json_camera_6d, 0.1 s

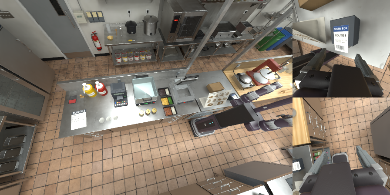R 1795 298 1299, 35 33 88, 20 89 -41, 94. L 1649 -11 1669, -61 35 71, 79 25 56, 94. Base. Camera 1540, 6 -43 -90
{"right": {"position": [1.795, 0.298, 1.299], "rotation": [0.916, -0.316, -0.247, 0.198, 0.891, -0.408], "gripper": 0.094}, "left": {"position": [1.649, -0.011, 1.669], "rotation": [-0.013, -0.903, 0.429, 0.788, 0.254, 0.560], "gripper": 0.094}, "base": [0.000, 0.000, 0.000]}

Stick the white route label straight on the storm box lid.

{"right": {"position": [1.796, 0.297, 1.300], "rotation": [0.916, -0.316, -0.247, 0.198, 0.891, -0.408], "gripper": 0.094}, "left": {"position": [1.650, -0.011, 1.670], "rotation": [-0.011, -0.903, 0.429, 0.789, 0.255, 0.559], "gripper": 0.094}, "base": [0.000, 0.000, 0.000]}
